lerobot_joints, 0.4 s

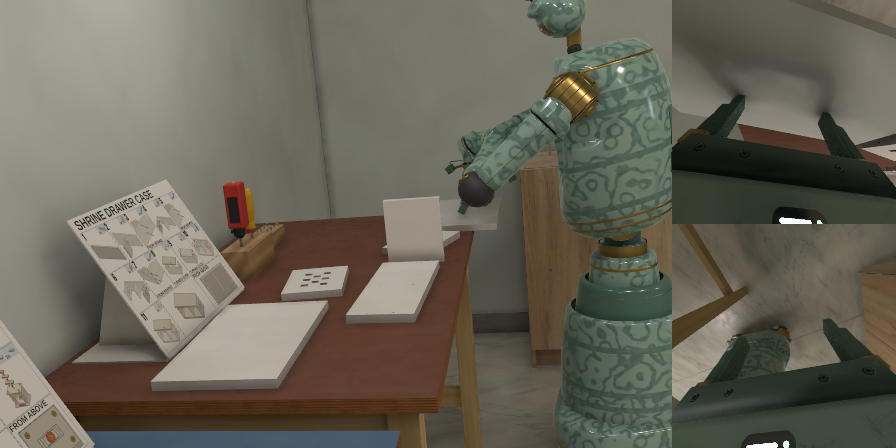R joints 67 55 -77 106 97 -97 80, 460 -281 757, -1 0 -100, 0 -100 0, 100. L joints 59 13 -77 120 86 -154 -22, 425 25 832, 51 9 -86, -17 99 0, 100. Torso joints 254. Base. Camera -135 2243 1297, 39 -90 -21, -92 -38 -11
{"right_j1.pos": 67.1, "right_j2.pos": 55.0, "right_j3.pos": -77.0, "right_j4.pos": 105.9, "right_j5.pos": 96.9, "right_j6.pos": -97.1, "right_j7.pos": 79.8, "right_grip.pos": 91, "left_j1.pos": 59.0, "left_j2.pos": 13.0, "left_j3.pos": -77.2, "left_j4.pos": 120.4, "left_j5.pos": 85.9, "left_j6.pos": -154.5, "left_j7.pos": -21.9, "left_grip.pos": 91, "t1.pos": 253.9, "forward.pos": 0.0, "left.pos": 0.0, "turn_left.pos": 0.0}

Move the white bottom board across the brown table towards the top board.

{"right_j1.pos": 67.2, "right_j2.pos": 55.0, "right_j3.pos": -77.0, "right_j4.pos": 105.8, "right_j5.pos": 97.0, "right_j6.pos": -97.2, "right_j7.pos": 79.9, "right_grip.pos": 91, "left_j1.pos": 58.2, "left_j2.pos": 13.0, "left_j3.pos": -77.7, "left_j4.pos": 120.7, "left_j5.pos": 86.1, "left_j6.pos": -153.8, "left_j7.pos": -21.6, "left_grip.pos": 91, "t1.pos": 253.2, "forward.pos": 0.1, "left.pos": -0.1, "turn_left.pos": 0.0}
